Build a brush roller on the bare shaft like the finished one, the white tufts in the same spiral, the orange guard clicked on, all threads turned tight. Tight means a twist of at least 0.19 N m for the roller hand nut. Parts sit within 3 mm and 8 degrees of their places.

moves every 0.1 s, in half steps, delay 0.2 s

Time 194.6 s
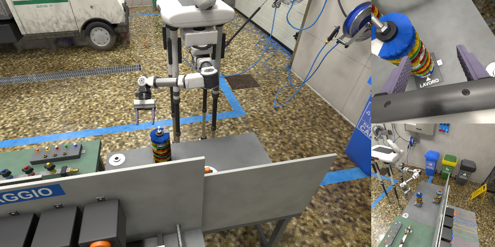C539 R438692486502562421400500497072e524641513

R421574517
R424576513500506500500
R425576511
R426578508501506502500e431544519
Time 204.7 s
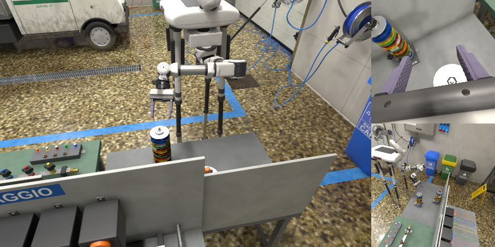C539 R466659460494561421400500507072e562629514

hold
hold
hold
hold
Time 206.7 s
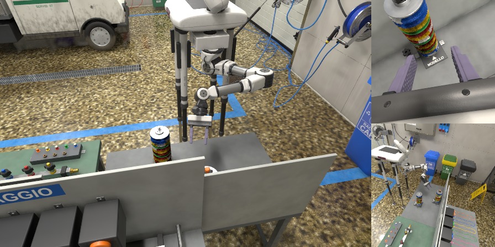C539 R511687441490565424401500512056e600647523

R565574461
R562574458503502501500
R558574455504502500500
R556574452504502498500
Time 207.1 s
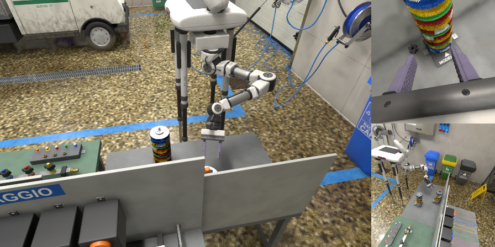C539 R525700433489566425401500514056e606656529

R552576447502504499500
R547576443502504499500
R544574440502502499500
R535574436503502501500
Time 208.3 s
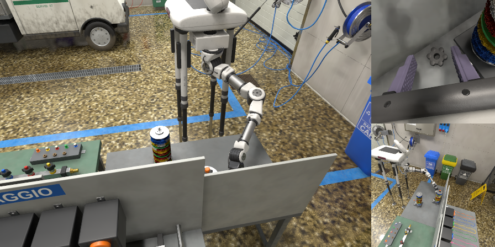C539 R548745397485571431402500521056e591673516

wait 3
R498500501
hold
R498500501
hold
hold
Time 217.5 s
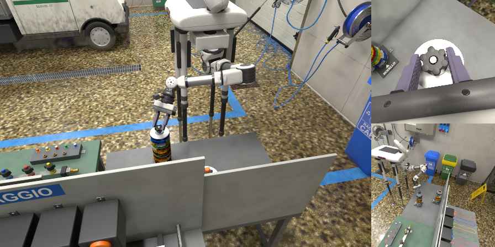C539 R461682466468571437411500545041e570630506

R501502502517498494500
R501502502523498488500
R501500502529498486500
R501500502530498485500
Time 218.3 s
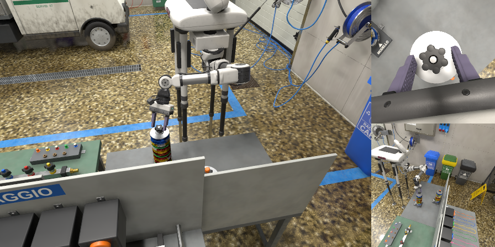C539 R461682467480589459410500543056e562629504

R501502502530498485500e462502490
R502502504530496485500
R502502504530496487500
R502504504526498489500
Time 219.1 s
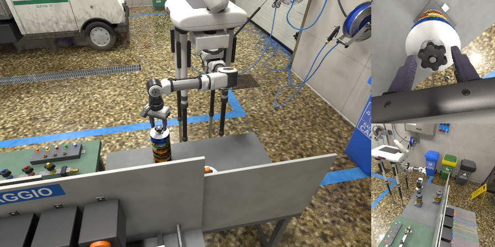C539 R461683468499600500406499533056e547632500

R500500500499400498500
R500500500500398500500e499478507
R500500500500398500500e501492502
R500498500500398500500
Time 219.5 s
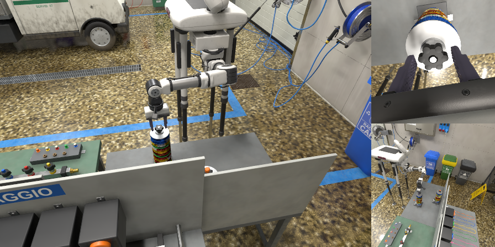C539 R461683468500600500407500463056e546628501

R500502500500398500500
R500500500499398498500
R500500500501396497500e499508498
R500500500500396500500
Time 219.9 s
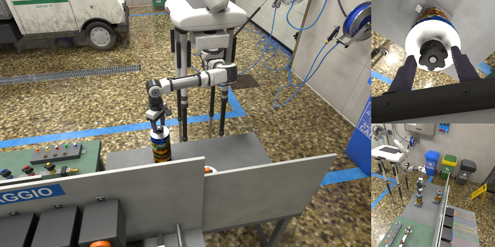C539 R461683468500600500458500409056e546627501

R500502500500398500500
R500498500500398500500e500500500
R500498500500398500500
R500500500502398499500
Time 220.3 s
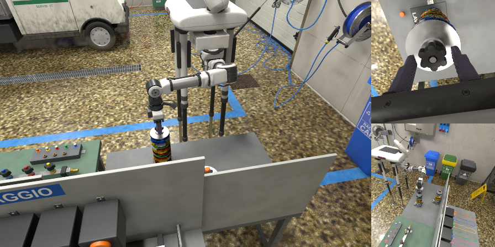C539 R461683468500600500524500403056e546627501

R500500500502398499500e499504498
R500500500500398500500
R500502500499398498500
R500500500499398498500
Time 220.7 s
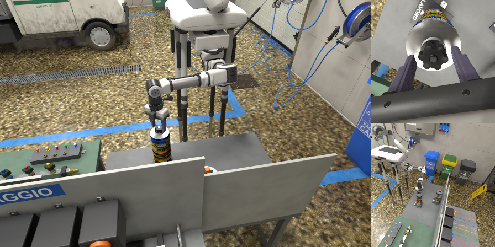C539 R461683468500600500584501446056e546627501

R500500500500398500500e501508497
R500500500500398500500
R502502499500404500500
R500498500500440500500
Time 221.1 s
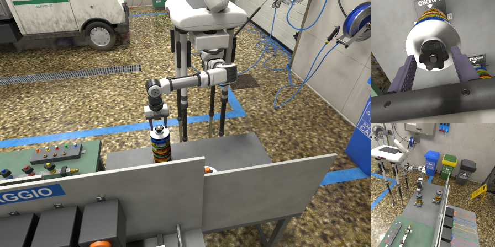C539 R461683468500600500596500528056e546627501

R500500500500478500500
hold
R500502500500500500460
R500500500500500500460
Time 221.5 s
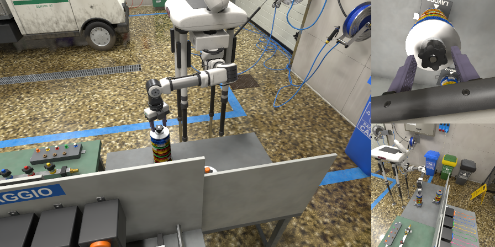C539 R461683468500600500579500561056e546626501

R500500500500500500460
hold
hold
R500500500500500500460
R500500500500500500490
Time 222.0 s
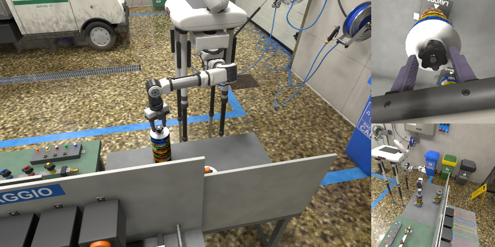C539 R461683468500600500579500561043e546626501

R500500500500500500490
R500500500500500500490
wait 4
R500500500500546500500e501508497
R500502500501590502500e502516495
R500502500501606502500
R500502500500608500500e502518495
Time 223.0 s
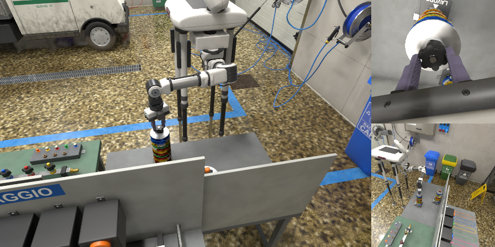C539 R462683468500600500586500550040e546627501

R500502500501610502500
R500502500501610502500e502520495
R500502500501608502500
R500502500501608502500e502520495
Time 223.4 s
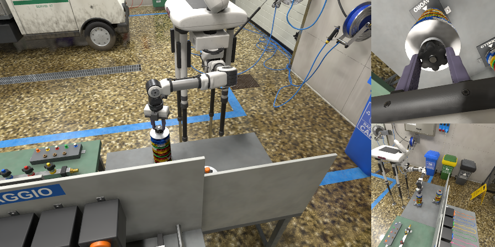C539 R461683468500600500596500473040e546631500

R500502500501608502500
R500502500501608502500e500516496
R500502500501610502500
R500502500501610502500e503518496
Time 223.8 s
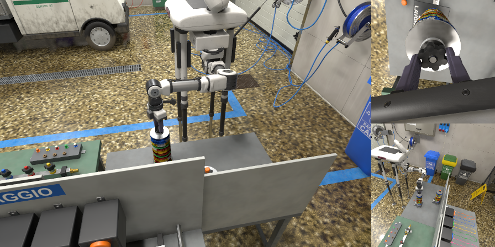C539 R461684468500600500547500412040e546635499

R500502500503608501500
R500502500503608501500e499512498
R500500500503608501500
R500500500503608501500e499510498
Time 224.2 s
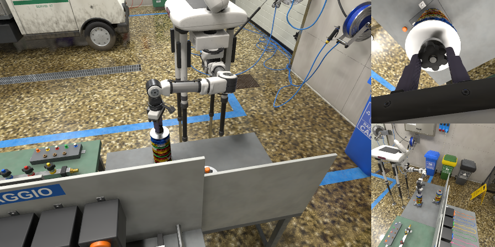C539 R461684468500600499469500405040e546639498

R500500500503610501500
R500500500503610501500e496510497
R500500500502608499500
R500500500500608500500
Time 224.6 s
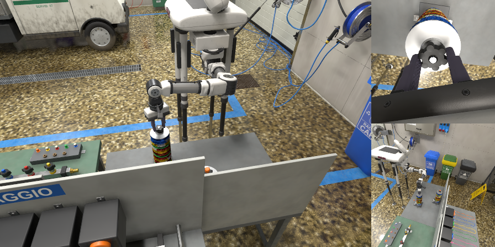C539 R461684468500600500410500457040e546641498

R500500500502608499500e497508499
R499500498502608499500
R499500498500610500500e497506499
R499500498500602500516
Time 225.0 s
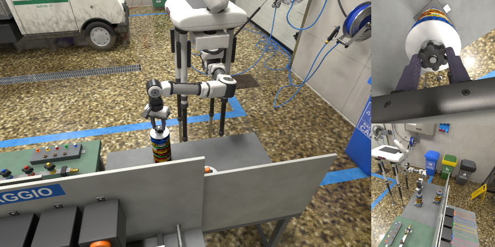C539 R462684468500600500403500525040e546643497

R500500500500564500500
R500500500500524500500
hold
hold
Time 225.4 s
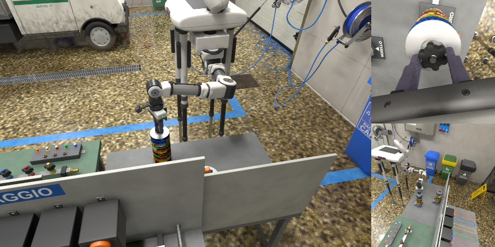C539 R462684468500600500448500586040e546645497

hold
R500500500500492500500
R500500500500454500500e503494501
R500500500500416500500
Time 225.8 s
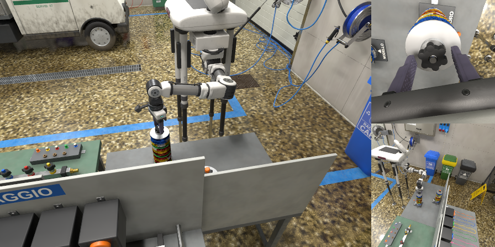C539 R462684468500600500450500587056e546645497

R500500500500396500500e501486502
R500500500500392500500
R500500500500392500500e501488502
R500500500502392499500
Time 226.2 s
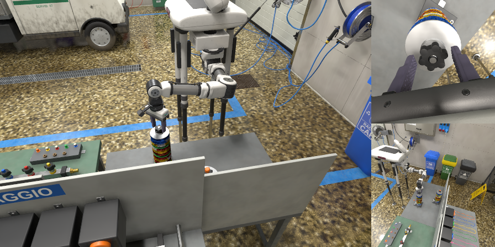C539 R462684468500600500414500550056e546644497

R500500500502392499500e501490502
R498500501500392500500
R500500500500392500500e501488502
R500500500500390500500
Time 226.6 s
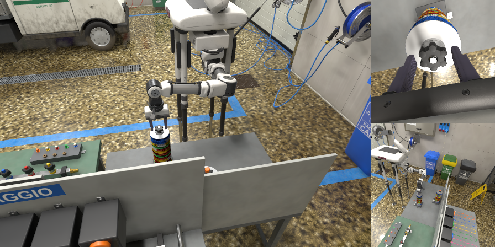C539 R462684468500600501404500473056e546642497

R500500500499390498500e499484503
R500500500499392498500
R500498500500392500500e501488502
R500500500500392500500e502486504
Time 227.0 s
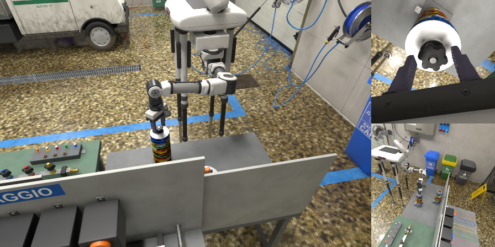C539 R462684468500600500454500411056e546639498

R500500500502392499500
R500500500502392499500e500484504
R500500500500392500500
R500500500500392500500e500480504
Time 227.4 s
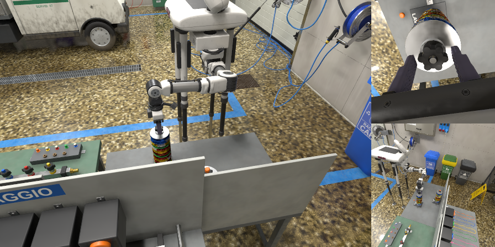C539 R462684468500600500532500405056e546636499

R500500500500392500500
R500500500500392500500e500480504
R500500500500392500500
R500498500500392500500e498480505
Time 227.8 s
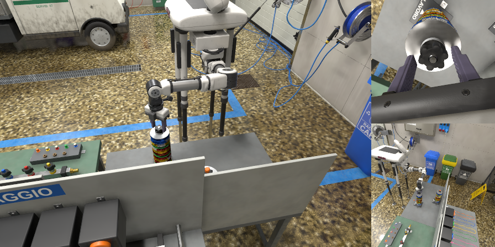C539 R461684468500600500585500448056e547633500

R500500500502392499500
R500498500502392499500e497476508
R500500500500392500500e499490503
R500500500499398498500e502506499
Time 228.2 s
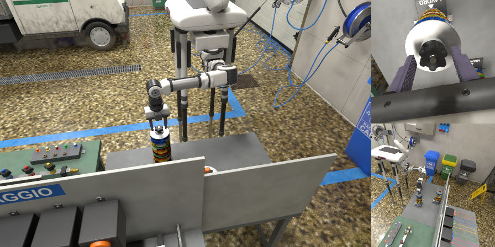C539 R461684468500600500594500535056e546629501

R500502500500436500500
R500500500500476500500
hold
R500498500500500500460
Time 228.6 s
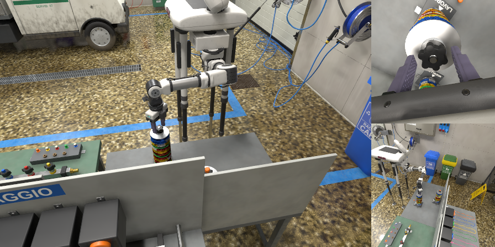C539 R462684468500600500553500584056e546628501

R500500500500502500460
R500500500500502500460
hold
R500500500500500500460
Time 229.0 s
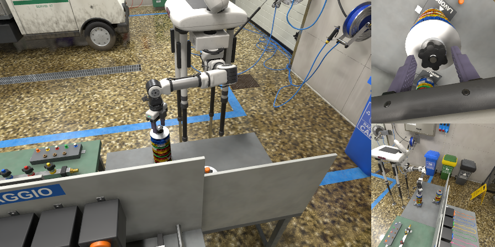C539 R462684468500600500550500587056e546628501

R500500500500500500490
R500500500500500500490
R500500500500500500490
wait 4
R500500500500544500500
R500500500500588500500e502518495
R500500500501606502500
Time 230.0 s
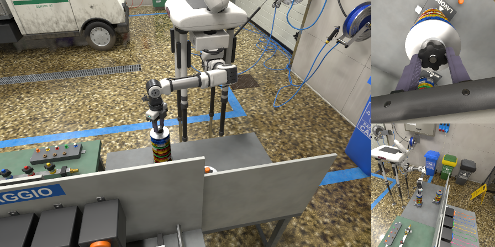C539 R462684468500600500550500586040e546628501

R500500500501608502500e502518495
R500500500501610502500
R500500500501610502500e500516496
R500500500501608502500
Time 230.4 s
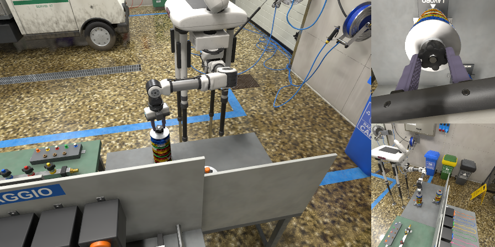C539 R462684468500600500595500532040e546632500

R500500500501608502500e500516496
R500500500501608502500
R500500500501608502500e501514497
R500500500501608502500
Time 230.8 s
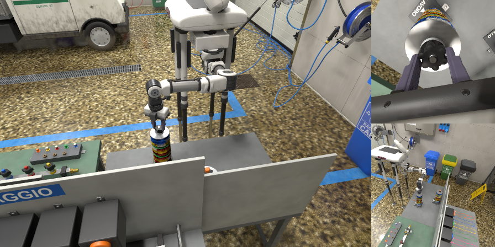C539 R461684468500600500589500454040e546635499

R500500500501608502500e501514497
R500500500501608502500
R500500500503610501500e501516497
R500500500503610501500
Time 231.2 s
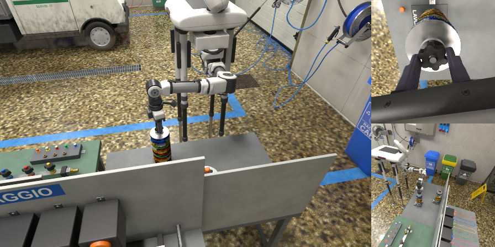C539 R461684468500600499538499407040e546639498

R500500500503608501500e499510498
R500500500503608501500
R500500500503608501500e497506499
R500500500503608501500
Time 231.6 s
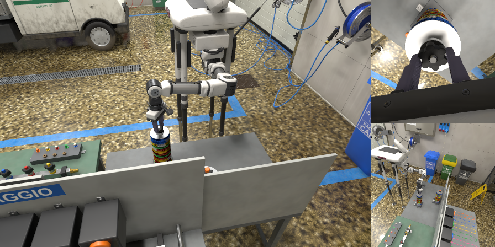C539 R461684468500600499459499409040e546641497

R500500500502608499500
R500500500502610499500e495506498
R500500500502610499500
R500500500500608500500
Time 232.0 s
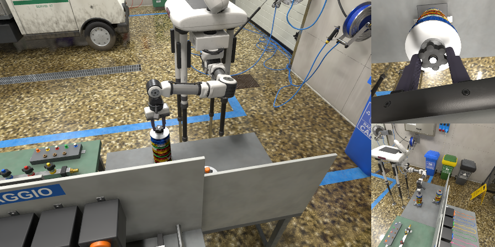C539 R462684468500600500403500475040e546644497

R500500500500608500500e497504499
R500500500500608500500
R499500498500602500516
R499500498500564500500e497502499
